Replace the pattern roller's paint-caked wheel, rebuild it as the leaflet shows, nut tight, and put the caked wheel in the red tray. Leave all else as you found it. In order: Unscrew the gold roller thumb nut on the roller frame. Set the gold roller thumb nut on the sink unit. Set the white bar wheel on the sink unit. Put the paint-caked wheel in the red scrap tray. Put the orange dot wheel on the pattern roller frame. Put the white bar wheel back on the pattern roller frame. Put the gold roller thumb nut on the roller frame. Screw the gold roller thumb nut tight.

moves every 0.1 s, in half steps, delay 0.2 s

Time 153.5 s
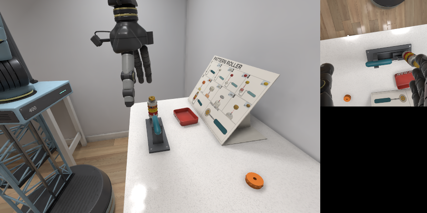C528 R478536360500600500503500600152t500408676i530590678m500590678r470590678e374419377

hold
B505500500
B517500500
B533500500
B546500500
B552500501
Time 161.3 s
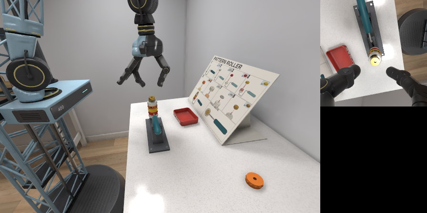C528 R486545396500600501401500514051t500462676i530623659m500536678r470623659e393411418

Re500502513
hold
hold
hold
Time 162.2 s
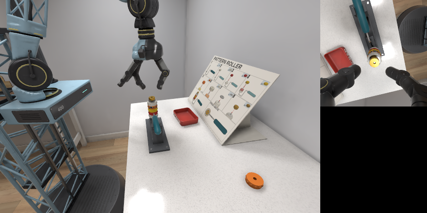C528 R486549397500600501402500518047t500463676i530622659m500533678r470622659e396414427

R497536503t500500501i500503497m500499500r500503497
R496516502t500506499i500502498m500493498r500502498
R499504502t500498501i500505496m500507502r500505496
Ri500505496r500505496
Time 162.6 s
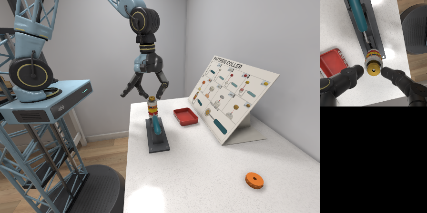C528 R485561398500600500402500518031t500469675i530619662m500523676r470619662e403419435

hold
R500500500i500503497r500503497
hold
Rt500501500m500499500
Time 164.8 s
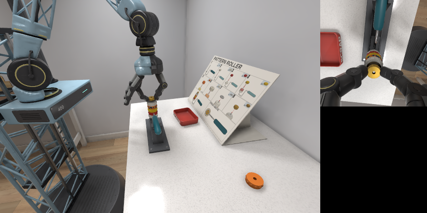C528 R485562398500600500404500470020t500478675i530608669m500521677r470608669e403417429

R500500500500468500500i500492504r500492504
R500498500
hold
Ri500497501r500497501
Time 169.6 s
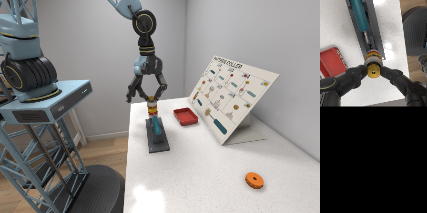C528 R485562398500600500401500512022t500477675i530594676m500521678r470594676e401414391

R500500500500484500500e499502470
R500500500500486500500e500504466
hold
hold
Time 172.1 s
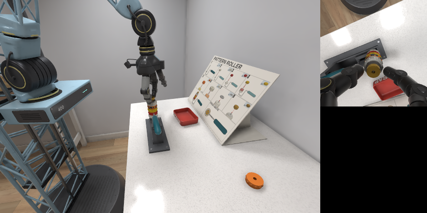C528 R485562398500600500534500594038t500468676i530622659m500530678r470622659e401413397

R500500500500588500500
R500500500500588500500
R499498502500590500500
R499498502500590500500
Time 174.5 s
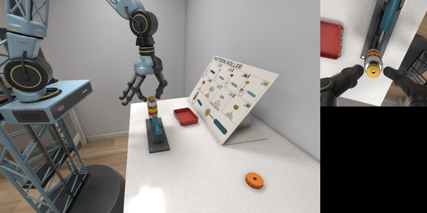C528 R484562398500600501406500466038t500468676i530622659m500530678r470622659e402415418

hold
hold
hold
R498502499t500504500i500503497m500496500r500503497
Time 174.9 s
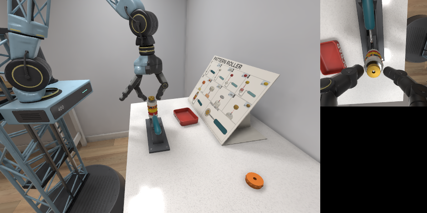C528 R485562398500600501400500496038t500468676i530622659m500530678r470622659e402415421

R498502496t500505500m500495500
Rt500505500m500495500
Rt500505500i500503497m500495500r500503497
Rt500505500m500495500
Rt500505500m500495500
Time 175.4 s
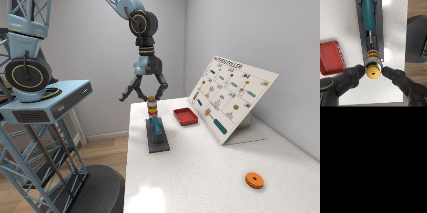C528 R484562398500600501400500496030t500472676i530622660m500525678r470622660e402415421

Rt500501500m500499500
Rt500504498i500503498m500493497r500503498
Rt500508497i500499501m500486495r500499501
R500500500500494500500t500512496i500494505m500482493r500494505
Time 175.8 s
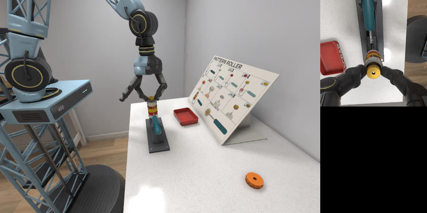C528 R484562398500600501400500496024t500475676i530621660m500523679r470621660e402415421

R500500500500464500500i500492506r500492506
R500500500500430500500t500512496i500491507m500483494r500491507
R500498500500412500500i500493505r500493505
R499498502500410500500i500492505r500492505
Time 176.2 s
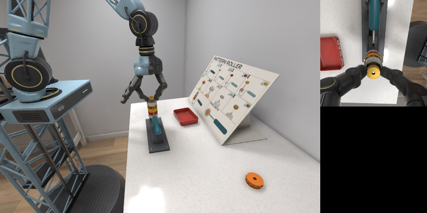C528 R484562398500600500402500478022t500476676i530615665m500521678r470615665e402415420

R499500502500410500500r500493504
R500500500500410500500i500494504r500494504
R500498500500412500500i500493504r500493504
R498498499500412500500
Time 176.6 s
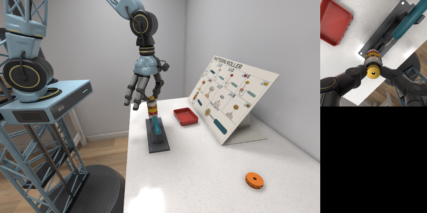C528 R485562398500600500438500422022t500476676i530607671m500521678r470606671e402414415

R498500499501410498500i500497501r500497502
R498500499501410498500i500497501r500497501
R498498499500412500500
R498500499500412500500i500495502r500499500
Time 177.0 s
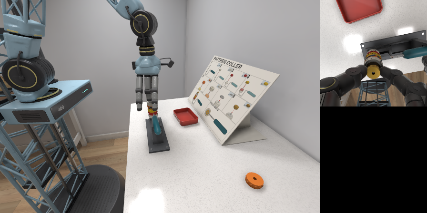C528 R485562398500600500500500400022t500476676i530601674m500521678r470601674e401414411

R498500499500410500500r500497501
R498498499500410500500
R498500499500412500500
R497500497502412501500i500498501r500497501
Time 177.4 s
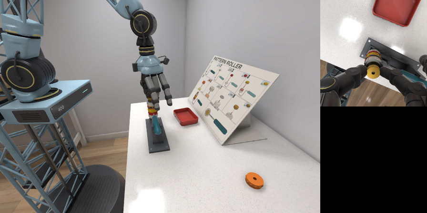C528 R485562398501600500562499422022t500476676i530596676m500521678r470598675e401413407

R497498497502410501500
R498500499500410500500
R498500499500412500500
R498500496500412500500
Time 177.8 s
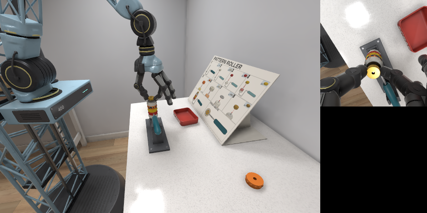C528 R485562398500600500597500477022t500476676i530595676m500521678r470594676e401413404

R498500496500410500500
R500498497499410502500
R500500497499412502500
R500500497500412500500
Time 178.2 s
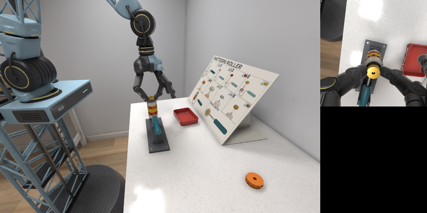C528 R484562398501600500591499542022t500476676i530594676m500521678r470594676e400413401

R498500496500410500500
R500500497500410500500
R500500497500412500500
R500500497500412500500
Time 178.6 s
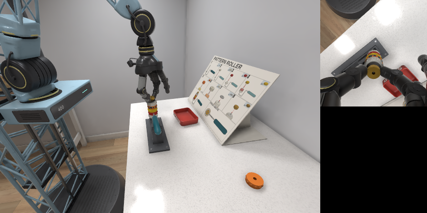C528 R484562398501600500545500589022t500477676i530594676m500521678r470594676e400413397

R500500497499410502500
R500500497499410502500
R500500500500412500500
R498500499500412500500
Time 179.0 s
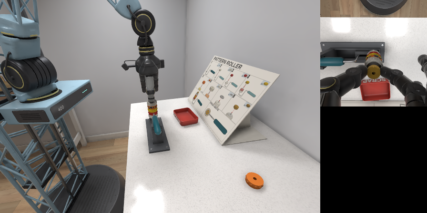C528 R484562398500600500479500598022t500477676i530594676m500521678r470594676e400413394

R500500500500410500500
R500498500500410500500
R500498500500412500500
R500500500501412498500
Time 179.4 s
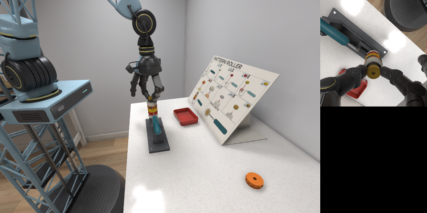C528 R484562398500600500423500564022t500477676i530594676m500521678r470594676e400414390

R500500500501410498500
R500498500500430500500
R500500500500466500500
hold
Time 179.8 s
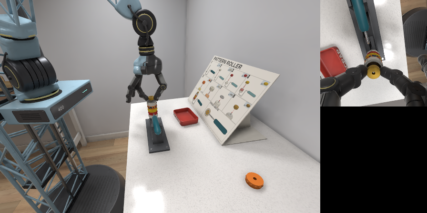C528 R484562398500600500400500504022t500476676i530594676m500521678r470594676e400414386

hold
hold
R500498500500502500500t500506498m500491497
Rt500499500m500499500
R500500500500502500500m500501500
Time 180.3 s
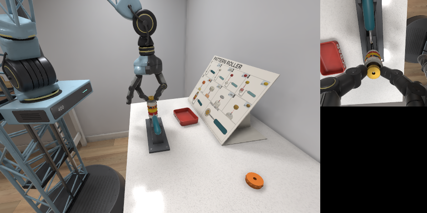C528 R484562398500600500400500496022t500477676i530594676m500521678r470594676e400414385

R500500500500508500500
R500500500500538500500t500499500m500501500
R499500502500570500500
R499500502500586500500t500495500i500502499m500505500r500502499
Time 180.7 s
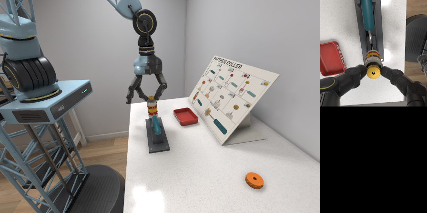C528 R484562398500600500400500499025t500475676i530594676m500523678r470594676e400414385

R500498500500590500500t500492500i500515492m500507500r500515492
R500498497500590500500t500493500i500520489r500520489
R498500499499590502500t500497500i500522486m500503500r500517490
R500500500499588502500i500516489r500514490
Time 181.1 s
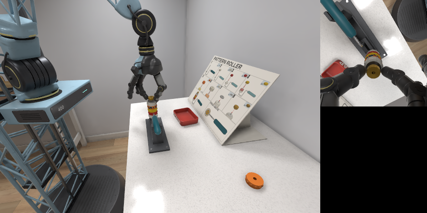C528 R484562398500600500416500555033t500471676i530598675m500527678r470598675e400414389

R500500500500588500500i500511491r500512491
R500500500500590500500
R498500499500590500500i500502498r500506495
R500500500500588500500i500505496
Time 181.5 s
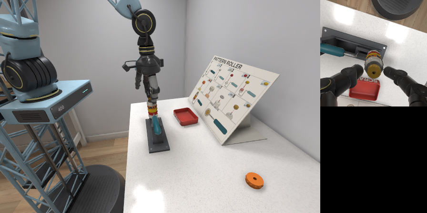C528 R484562398500600500468500595039t500468676i530622659m500530679r470619662e400413393

R500498500500588500500i500505496
R500498500500588500500i500504496
R500500500500588500500i500501499
R498500499500588500500i500501498
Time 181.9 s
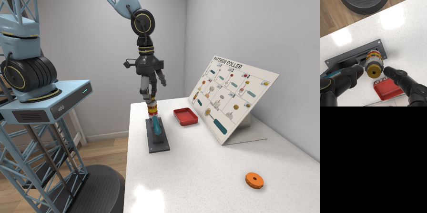C528 R484561398500600500534500594039t500468676i530624658m500530679r470624657e400413396

R498500499500590500500i500503497
R499500502500590500500
R500500503502588501500i500503497
R500498500502588501500
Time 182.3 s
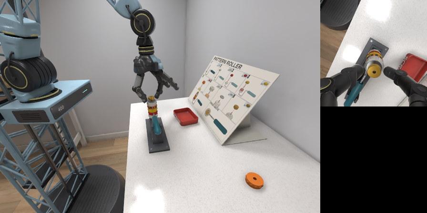C528 R484561398501600500585500553039t500468676i530621660m500530679r470625657e400413399

R500498500500588500500
R500500500500588500500
R499500502500588500500i500503497
R500500500499590502500
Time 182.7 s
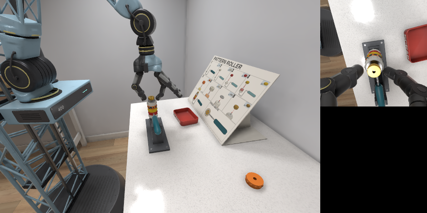C528 R484561398500600500599500489039t500468676i530620661m500530679r470625657e400413402

R500500500499590502500
R500500500500588500500i500503497
R500500500500588500500
R500498500500588500500i500503497
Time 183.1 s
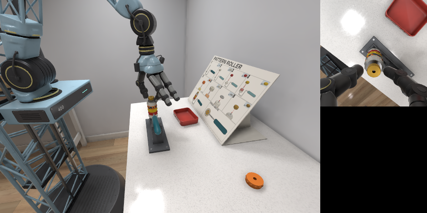C528 R484561398500600500571500429039t500468676i530619662m500530679r470625657e400413406

R500500500500588500500i500503497
R500500500498588499500i500503497
R500500500500590500500
R500500500500590500500i500505496
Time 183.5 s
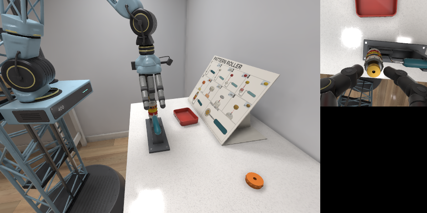C528 R484561398500600501512501401039t500468676i530617664m500530679r470625657e400413409

R500500500500588500500
R500500500500588500500
R500500500499588502500i500505496
R500500500499588502500i500505496
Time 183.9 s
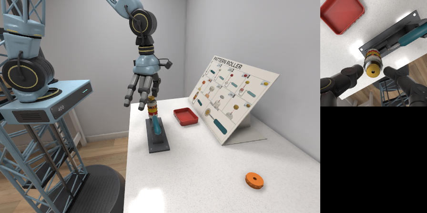C528 R484561398500600501448501415039t500468676i530619662m500530679r470625657e400414412

R500498500500588500500
R498498499500590500500
R500500500500570500500
R502500501500532500500
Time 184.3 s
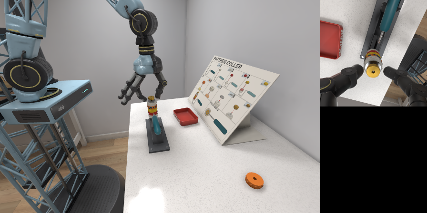C528 R484561398500600500406500465039t500468676i530623658m500530679r470625657e401414417

R500500500
R498500499500500500500
hold
hold
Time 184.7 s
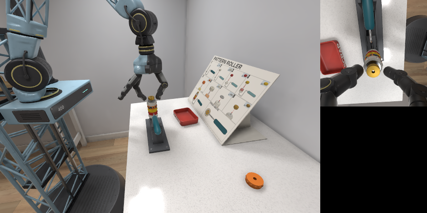C528 R484561398500600500400500496039t500468676i530625657m500530679r470625657e401414419

Rt500504500m500495500
R501502498t500505500m500494500
Rt500505500m500494500
Rt500505500m500494500
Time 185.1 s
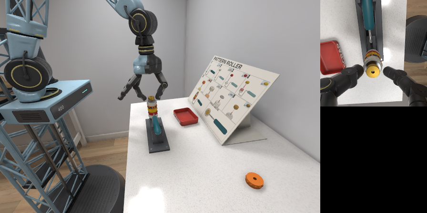C528 R484561398500600500400500496036t500469676i530625657m500528679r470625657e401414419

Rt500505500m500494500
Rt500505500m500494500
Rt500501500m500497499
Rt500505498i500497502m500491496r500497502
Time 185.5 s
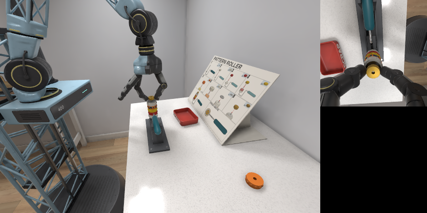C528 R484562398500600500400500496024t500474676i530625657m500522679r470625657e401415419

Rt500509497i500493506m500485494r500493506
R500500500500494500500t500512495i500493506m500482492r500493506
R500500500500462500500i500492506m500483493r500492506
R500498500500428500500t500512496i500492506m500482494r500492506
R500498500500414500500i500492506r500492506
R500498500500412500500i500492505m500482493r500492505
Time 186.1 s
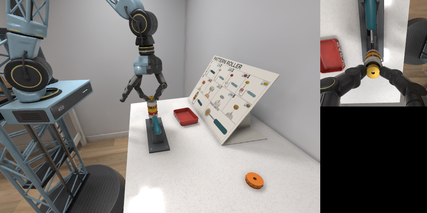C528 R484562398500600500401500485022t500475676i530617663m500520678r470617663e401415418

R500498500500410500500i500492505r500492505
R500498500500410500500i500492505r500492505
R500498500501410498500i500492505r500492505
R498498499501410498500i500492504m500482493r500492504
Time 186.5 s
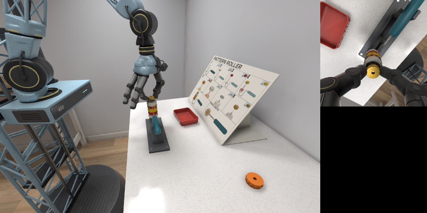C528 R484562398500600500431500427021t500475676i530607670m500520678r470607670e401414414

R498498499500412500500
R500500500500412500500r500495502
R499500502500410500500i500497501r500496502
R497498500500410500500
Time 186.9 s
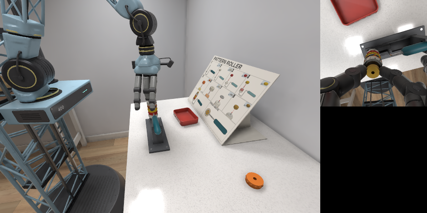C528 R484561398500600500491500400022t500475676i530598675m500520678r470598675e401413410

R497498500500412500500
R498500499502412501500
R498500499502410501500
R498498499500412500500
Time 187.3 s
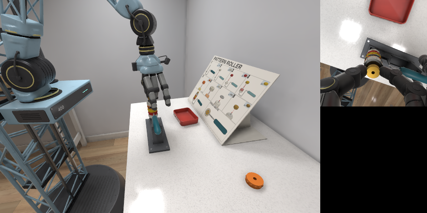C528 R485561398500600500555499416022t500475676i530595676m500520678r470594676e400413406

R497498497500414500500
R497500497500414500500
R497500497502414501500
R497498497502414501500
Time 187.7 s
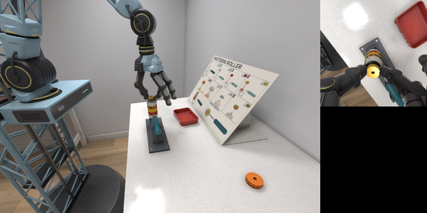C528 R485561398501600500595499468022t500475676i530595676m500520678r470594677e400413403

R497500497499414502500
R497500497499414502500
R498498496500416500500
R498498496500416500500
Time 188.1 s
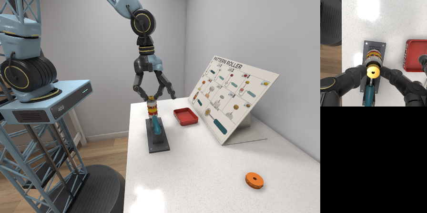C528 R485561398500600500595500531022t500476676i530595676m500520678r470594677e400413400

R498500496500414500500
R498500499499412502500
R498498499499412502500
R500500497500412500500
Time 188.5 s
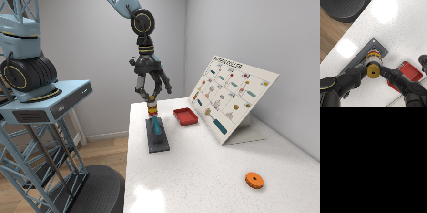C528 R484561398501600500557499582022t500476676i530595676m500521678r470594677e400413397

R500500497500412500500
R500498497500410500500
R500500497500410500500
R498500499500410500500
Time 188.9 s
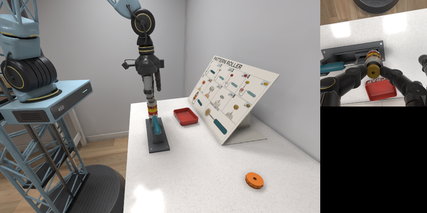C528 R484561398500600500495500600022t500476676i530595676m500521678r470594677e400413394

R500500500500412500500
R500500500500412500500
R500498500500410500500e501500490
R500498500500410500500
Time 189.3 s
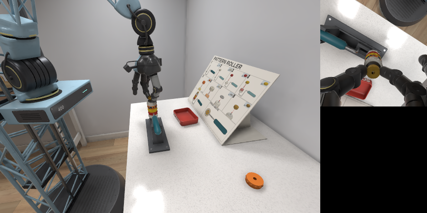C528 R484561398500600500434500575021t500476676i530595676m500521678r470594677e400414390

R500500500500412500500
R500498500500420500500
R500498500501452498500
R500500500501484498500
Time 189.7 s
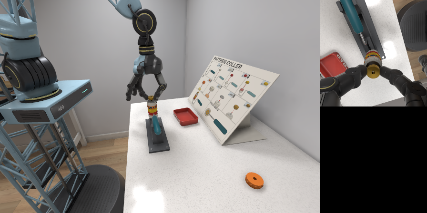C528 R484561398500600500402500518021t500476676i530595676m500521678r470594677e400414387

R500498500500498500500
hold
hold
hold
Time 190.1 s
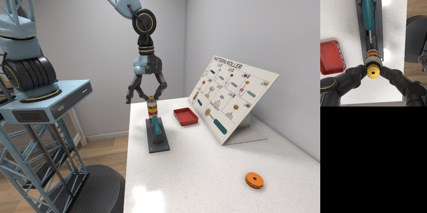C528 R484561398500600500400500496021t500476676i530595676m500521678r470594677e400414385

R498500499500502500500t500508497m500487495
Rt500502499m500496499
R500498500500502500500t500499500m500501500
R500498500500508500500
